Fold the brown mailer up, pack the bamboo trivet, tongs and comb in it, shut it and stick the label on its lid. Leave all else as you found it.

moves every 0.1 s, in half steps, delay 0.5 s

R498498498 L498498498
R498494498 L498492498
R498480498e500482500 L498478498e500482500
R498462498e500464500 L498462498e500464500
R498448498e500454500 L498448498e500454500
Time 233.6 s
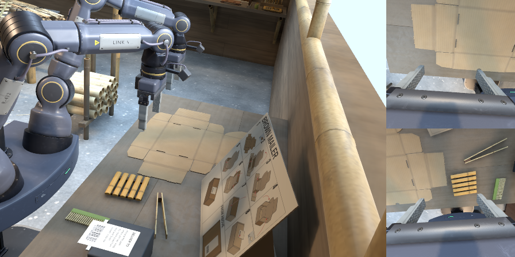C527 R486624493500600500478500402110e420564450 L498636599500600500478500402110e423561583

R498446498e500456502 L498446498e500456500
R498452498e500458500 L498450498e500458500
R498458498e502458500 L498458500e502456500
R498476498e502462498 L498474498e504462499
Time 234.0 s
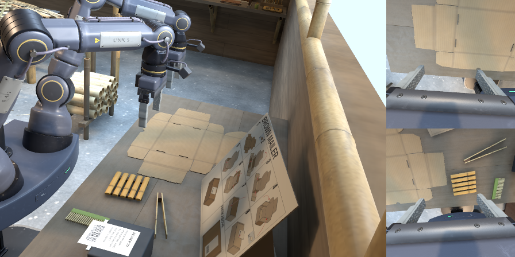C527 R486622493500600500478500402110e420563450 L498634599500600500478500402110e423560583

hold
R498498498
hold
hold
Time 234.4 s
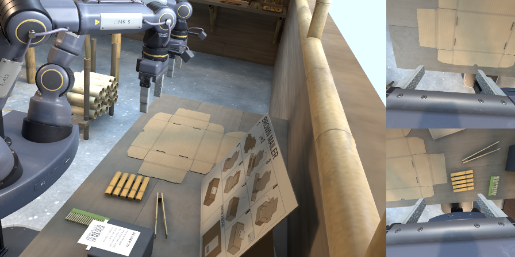C527 R486611493500600500478500402110e420554450 L498622599500600500478500402110e423551583

hold
B501503501
B504514505
B509529510
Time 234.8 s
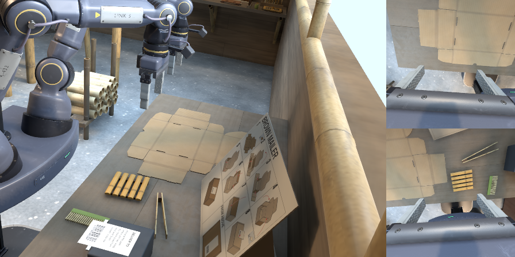C527 R486609493500600500478500402110e421549450 L498621599500600500478500402110e423546583

B513543515
B515550518
B516551518
B514543515
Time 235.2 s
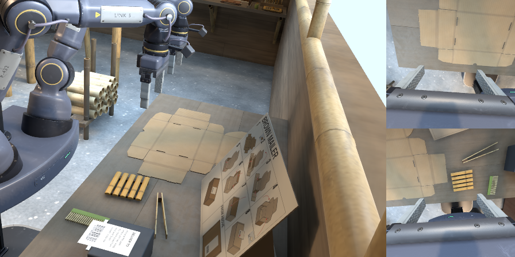C527 R486608494500600500478500402110e421549451 L498620599500600500478500402110e423546583

B510531511
B504516506
L495494495
hold
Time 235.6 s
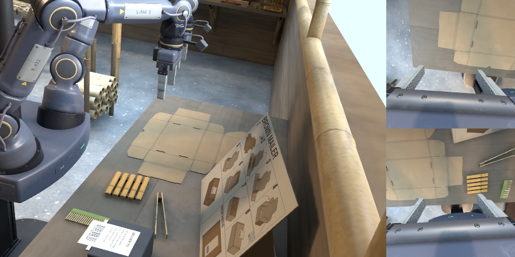C527 R496609516500600500483500401110e431549467 L504620622500600500483500401110e428546600

hold
hold
hold
hold
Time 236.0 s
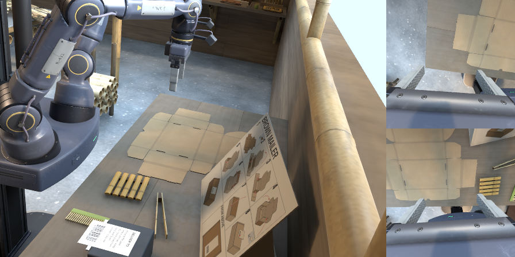C527 R502609530500600500485500401110e439549481 L506620636500600500486500401110e432546614

hold
R517534477499502496460 L527518478500502498460
R538572458499502494460 L557540458499502494460
R551592446499502492460 L575552443499502492460
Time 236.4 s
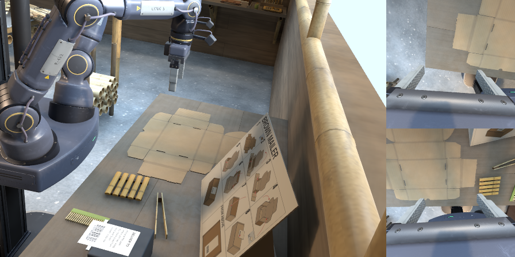C527 R501609529500600500485500401110e439549481 L506620635500600500486500401110e432546614

R547588449499502492500 L573550443499502492500
R545584449499504490500 L569548446499502492460
R547588449499504490460 L569548448499502492460
R545590449499502490460 L571548447499504492460
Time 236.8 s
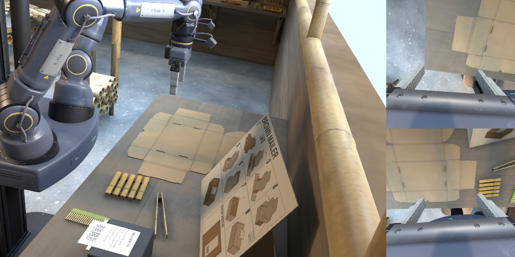C527 R502611528501600500485500401110e440549481 L508621634500600500485500401110e434546614

R542594454499502492460 L571550447499504492460
R533598465499504492460 L566556450499502492460
R523604478501504490463 L558564455499502490469
R517606490499502490500 L544578467499502490500
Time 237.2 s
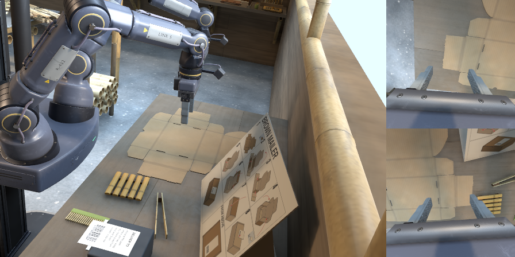C527 R514632516507600498483500402073e445552478 L525634622505600499484500401067e446551613

R511602494499502492500 L529590480499502492500
R504564499499502494500 L517596492499502492500
L510590497499502492500
L504558497
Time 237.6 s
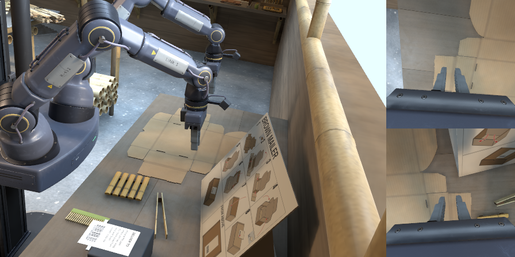C527 R522650508511599497481499402023e452558476 L538644612509600498482500402017e459557610

R498498498 L500520500
L498498500
hold
hold
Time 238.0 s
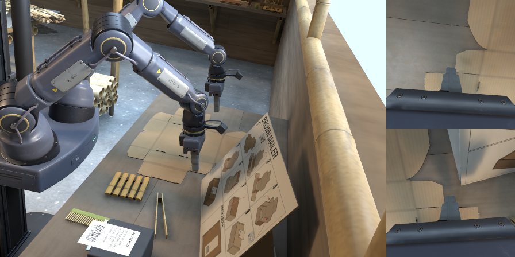C527 R525670507517599496479500402000e459565479 L546665607516599497480500402000e469565609

hold
R498496498 L498496498
L498494498
hold
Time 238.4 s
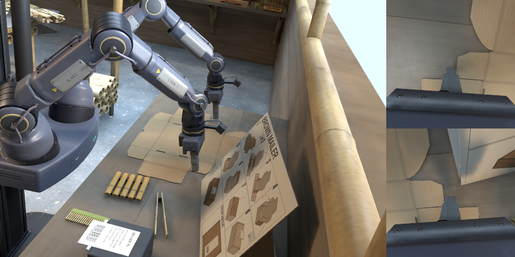C527 R525670507517598496479500402000e459565480 L547670607517598496480500402000e471568610

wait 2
R498508500 L495508497
R498518502 L495518497
R498520502 L497520496
R498514500 L498514498
R498512500 L498512498
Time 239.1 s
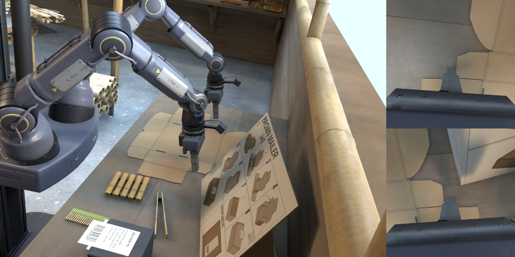C527 R525670507517598496479500402000e459565479 L546669607517598496480500402000e471568610

R498512498 L498510498
L498506498
R498502498
hold
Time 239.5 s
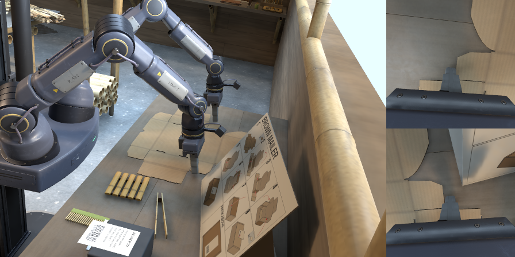C527 R525673507517598496479500402000e460566480 L546673607517598496480500402000e472569609

hold
R498502500 L498500498
R498502502 L497500494
R499500508 L497500490
R502500512 L494500485
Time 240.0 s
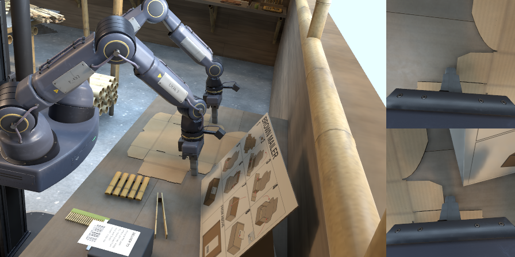C527 R525675507517598496479500402000e461567481 L546675607517598496480500402000e473570609

R502500512
L497498490
R499494508 L499494490498502500500
R499488510 L498488488
R501480510 L496478486
R502470512 L496470484
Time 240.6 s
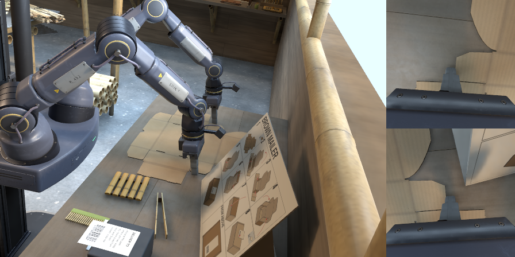C527 R525675508517599496479499402000e462567482 L546675606517598497480501402000e473569609

R503458518 L495460479
R503454522e491490493 L495456477
R499470506 L499470490
R494496487 L503498510
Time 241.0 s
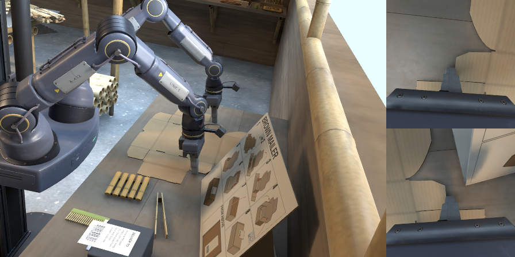C527 R525674509517599495479499402000e461567482 L546674606517598497479501402000e473569608

R495530479 L505530520
R495550482 L502548516
R498538498 L498538498
R502506512 L494506487
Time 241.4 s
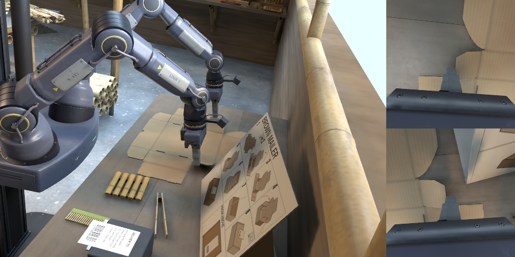C527 R526666511517598495479499402000e459565482 L545666603517598497479501402000e470565608

R501474518 L493474479
R501454522 L493454477
R505446532 L491448467
R508448539 L490448459
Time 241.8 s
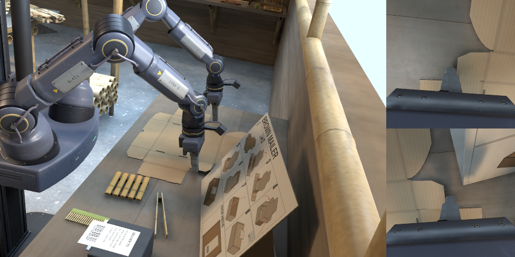C527 R525673508517599496479500402000e460566480 L546673606517599496479500402000e472568609

R509458547 L489458451
R509468551 L488468447
R510482557 L488480441
R510490557 L485490439
